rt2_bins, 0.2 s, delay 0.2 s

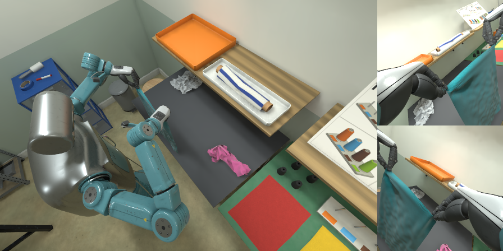R 433 -129 430, 10 34 -94, 94 29 21, 0, tips 15 45 125, 23 49 125, 6 48 126. L 435 132 430, 11 -34 -93, -93 29 -21, 0, tips 14 -45 123, 22 -50 126, 4 -42 122. Base. Camera 339 -578 1073, 21 47 -86, 79 -60 -13

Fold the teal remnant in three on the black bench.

0 139 128 114 128 127 124 255 128 128 128 128 128 128 128 128 128 139 127 114 129 128 131 255 128 128 128 128 128 128 128 128 128 128 128 128
